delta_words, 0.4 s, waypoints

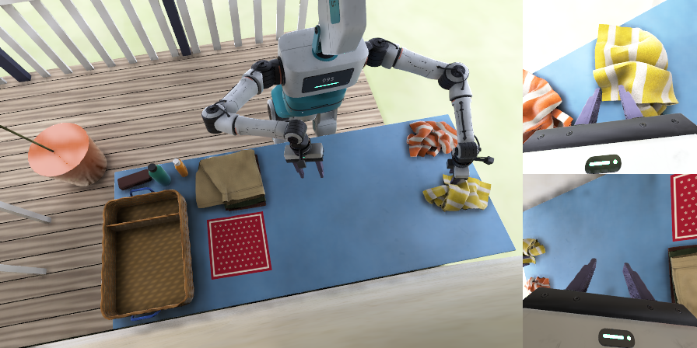R 165 1037 414, 31 93 -18, -94 33 11, 64. L 835 1245 475, 33 94 -5, -16 0 -99, 42. Base. Camera 1296, -3 93 37, 100 3 0

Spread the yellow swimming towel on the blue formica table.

R up 1 L down 26 near 2 tipaway 0 B500500500
